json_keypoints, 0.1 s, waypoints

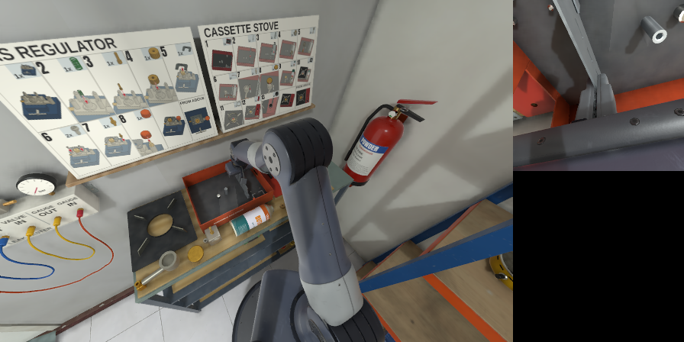R 505 375 881, 23 21 -95, -68 74 0, 1. Base. Camera 18 173 1497, 65 15 -75, 23 -97 0
{"arm": {"points": [477.6, 349.9, 994.8, 512.2, 366.6, 880.6, 497.7, 382.4, 880.5]}, "base": [0.0, 0.0, 0.000]}

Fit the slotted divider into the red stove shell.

{"arm": {"points": [478.7, 349.5, 986.9, 511.8, 367.0, 872.5, 498.1, 382.0, 872.6]}, "base": [-0.3, 0.1, 0.000]}
